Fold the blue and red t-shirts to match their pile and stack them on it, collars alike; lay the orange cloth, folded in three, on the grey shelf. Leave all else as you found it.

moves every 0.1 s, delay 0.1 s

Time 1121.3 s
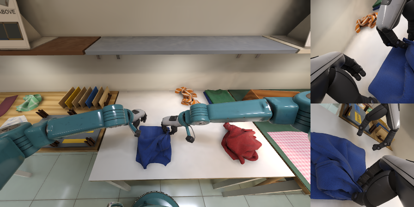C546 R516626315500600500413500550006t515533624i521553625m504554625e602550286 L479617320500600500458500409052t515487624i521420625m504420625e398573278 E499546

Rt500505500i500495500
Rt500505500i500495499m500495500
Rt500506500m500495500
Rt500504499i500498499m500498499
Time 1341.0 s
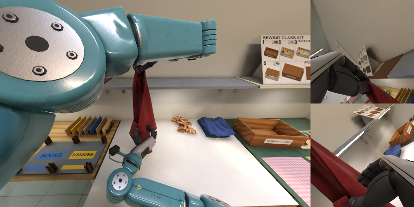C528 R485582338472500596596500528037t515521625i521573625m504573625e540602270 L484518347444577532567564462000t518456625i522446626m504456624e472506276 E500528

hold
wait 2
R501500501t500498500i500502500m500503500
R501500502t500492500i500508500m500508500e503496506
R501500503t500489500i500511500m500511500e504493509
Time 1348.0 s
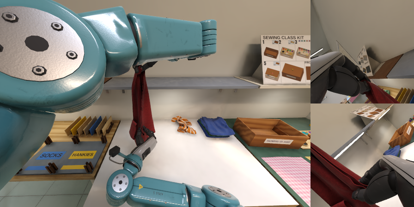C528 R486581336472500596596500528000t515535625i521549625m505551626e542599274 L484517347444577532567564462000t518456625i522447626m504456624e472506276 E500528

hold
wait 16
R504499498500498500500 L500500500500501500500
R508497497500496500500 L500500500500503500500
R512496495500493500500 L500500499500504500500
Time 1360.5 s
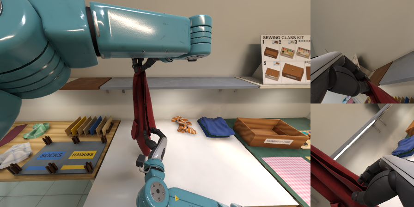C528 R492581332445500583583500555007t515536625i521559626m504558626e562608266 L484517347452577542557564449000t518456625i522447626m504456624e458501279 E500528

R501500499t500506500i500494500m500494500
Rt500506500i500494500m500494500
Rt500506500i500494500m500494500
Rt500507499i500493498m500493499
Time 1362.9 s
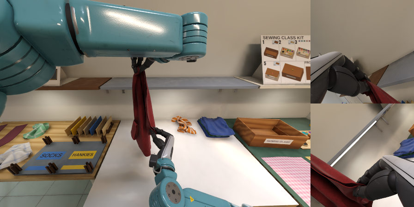C528 R500576329438500579579500562000t516541625i521552626m504548625e575606266 L483517346458576549550564442000t518456625i522447626m504456624e447499279 E500528

R518489495500495500500 L497500497500508500500e484492495
R512492497501497500500 L498500498499506500500
R506496499501498500500 L499500499
hold
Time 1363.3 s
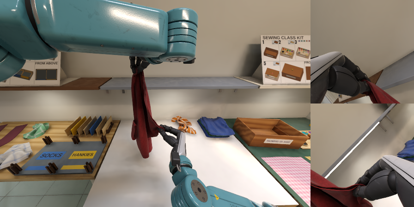C528 R507572327433500574574500567000t516541625i521552626m504548625e584604265 L482517345463577553543564437000t518456625i522447626m504456624e442496278 E500528

hold
hold
hold
hold
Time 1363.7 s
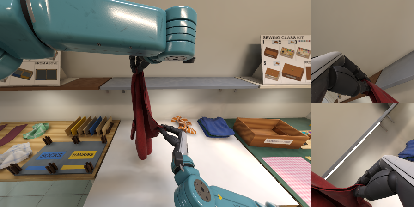C528 R507572327433500574574500567000t516541625i521552626m504548625e584604265 L483517345463577553543564436000t518456625i522447626m504456624e442496278 E500528

hold
hold
hold
hold
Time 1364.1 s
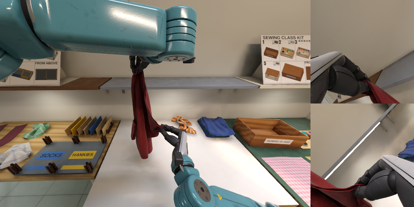C528 R507572327433500574574500567000t516541625i521552626m504548625e584604265 L483517345463577553543564436000t518456625i522447626m504456624e442496278 E500528

hold
hold
hold
hold
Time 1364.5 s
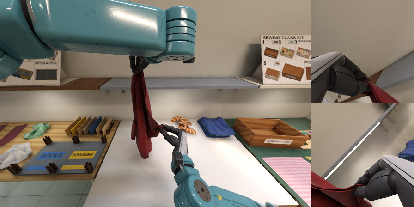C528 R507572327433500574574500567000t516541625i521552626m504548625e584604265 L483517345463577553543564436000t518456625i522447626m504456624e442496278 E500528

hold
hold
hold
hold
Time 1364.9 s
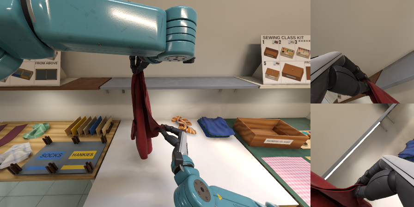C528 R507572327433500574574500567000t516541625i521552626m504548625e584604265 L483517345463577552543564436000t518456625i522447626m504456624e442496278 E500528

hold
hold
hold
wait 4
R503498502500500497500 L498500501501502500500
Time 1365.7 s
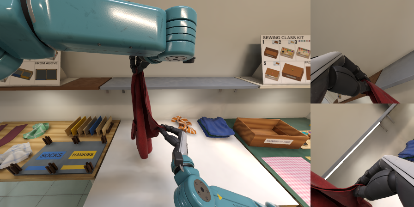C528 R507572327433500574574500567000t516541625i521552626m504548625e584604265 L483517345463577552543564436000t518456625i522447626m504456624e442496278 E500528

R506496505500500493500 L497501502501503500500
R508494509500500489500 L495502502501504500500
R510493511500500486500 L494502502501505500500
R512491512501501485500e514481512 L493502503502506500500
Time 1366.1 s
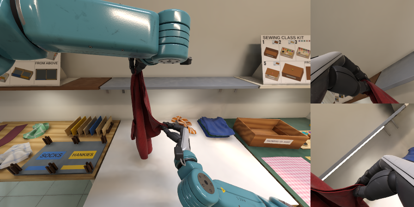C528 R510570330433510574573489567000t516541625i521552626m504548625e588599268 L481518346466576556539565435000t518456625i522447626m504456624e438496278 E500528

R512489512501501485500 L493503502502506501500
R511488512500500485500 L493503502502506501500
R511486511500500485500 L493502501501505500500
R511485511501500485500 L494502500501505500500
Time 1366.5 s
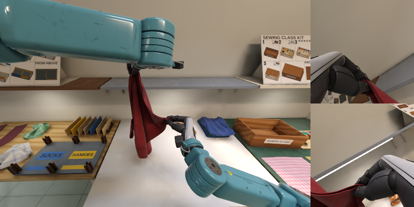C528 R515565335438524574569472567000t516541625i521552626m504548625e593591273 L478519347471574561533567434000t518456625i522447626m504456624e431497278 E500528

R511485510501500485500 L494503500502506501500
R510484509500500485500e510476510 L493503500502506501500
R510483508500501485500e509475510 L493502499501506500500
R509482507501501485500e508476509 L493502498501506500500
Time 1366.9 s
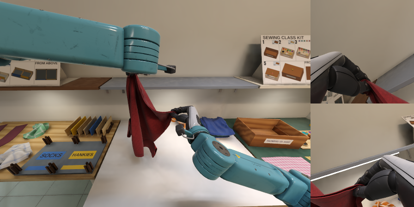C528 R520559339445537575562457566000t516541625i521552626m504548625e597581277 L475520347476572565527569433000t518456625i522447626m504456624e424498277 E500528

R509481507501500485500 L493502497502505501500
R508481505500500485500 L494503497502505501500
R507480502500500485500 L494503496501506500500
R505480501501500485500 L493503495501506500500e483500493
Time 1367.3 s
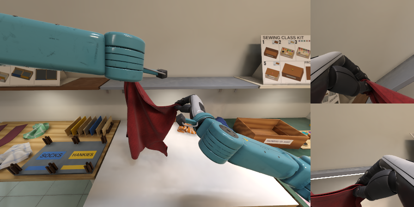C528 R524551341455548575551444566000t516541625i521552626m504548625e600572280 L473521346481571568521571433000t518456625i522447626m504456624e417499276 E500528

R504480500501500485500 L493502494502506500500
R504480499500500485500 L494502493502506501500
R503479498500500485500 L493503493501505501500
R502480496501501485500 L493503492501505501500
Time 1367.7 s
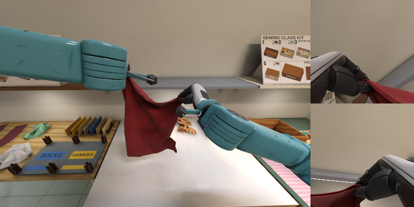C528 R526543341466556576537434565000t516541625i521552626m504548625e600562283 L470522343486569571514573433000t518456625i522447626m504456624e410499273 E500528

R501480495501501485500e498475506 L493502491501506500500
R500481494500500485500e498474505 L494502490502506500500
R499481493500500485500e497475505 L494503490502506500500
R499482492501500485500 L493503490501506501500
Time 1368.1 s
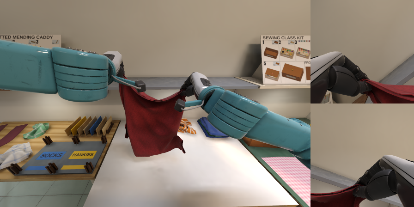C528 R527535339480562576522427565000t516541625i521552626m504548625e599552285 L468524339492567574508575434000t518456625i522447626m504456623e402501270 E500528

R499482491501500485500 L493503490501505501500
R498482490500500485500 L493502489502505500500
R497483490500500486500 L494502489501506500500
R497487492500500488500 L495502491501505501500
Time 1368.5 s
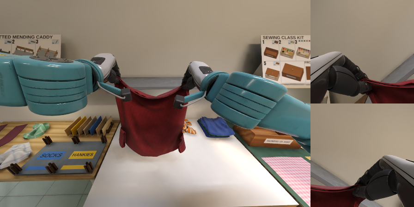C528 R527527335494564577505424564000t516541625i521552626m504548624e596543287 L465524334498565576502576435000t518456625i522447626m504456623e395504266 E500528

R497492494500500492500 L497502494501503501500
R499496497500501496500
hold
hold
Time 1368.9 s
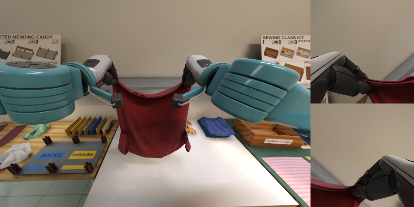C528 R526525333500564577500423564000t516541625i521552626m504548624e594539287 L464525333499564576500576436000t518456625i522447626m504456623e393505265 E500528

hold
hold
hold
hold
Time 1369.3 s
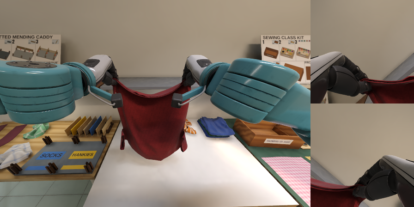C528 R526525333500564577500423564000t516541625i521552626m504548624e594539287 L464525333499564576500576435000t518456625i522447626m504456623e393505265 E500528

hold
hold
hold
hold
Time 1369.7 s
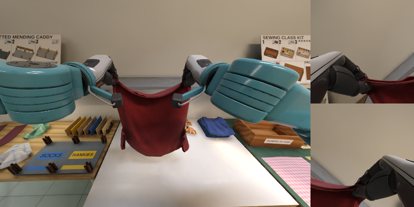C528 R526525333500564577500423564000t516541625i521552626m504548624e594539287 L464525333499565576500576435000t518456625i522447626m504456623e393505265 E500528

hold
hold
hold
hold
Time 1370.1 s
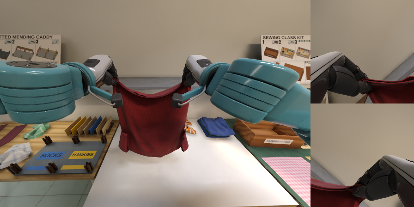C528 R526525333500564577500423564000t516541625i521552626m504548624e594539287 L464525333499565576500576435000t518456625i522447626m504456623e393505265 E500528

hold
hold
hold
hold
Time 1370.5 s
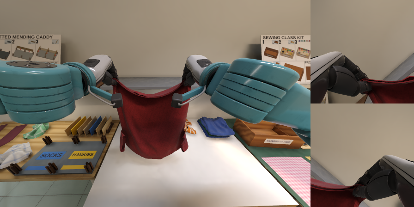C528 R526525333500564577500423564000t516541625i521552626m504548624e594539287 L464525333499565576500576435000t518456625i522447626m504456623e393505265 E500528

hold
hold
hold
hold
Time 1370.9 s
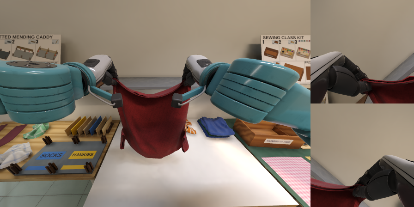C528 R526525333500564577500423564000t516541625i521552626m504548624e594539287 L464525333499565576500576435000t518456625i522447626m504456623e393505265 E500528

hold
hold
hold
hold
